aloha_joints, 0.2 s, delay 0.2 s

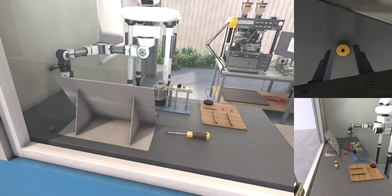R joints 97 87 -87 89 -93 93 -129, 579 -449 31, 0 0 -100, -86 -50 0, 39. Torso joints 625. Base. Camera 1575 303 517, -89 -18 -43, -22 97 4
[1.699, 1.521, -1.521, 1.556, -1.624, 1.622, -2.246, 0.36, 0.625, 0.000, 0.000, 0.000]

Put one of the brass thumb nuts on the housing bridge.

[1.700, 1.505, -1.539, 1.556, -1.640, 1.604, -2.246, 0.36, 0.625, 0.000, 0.000, 0.000]
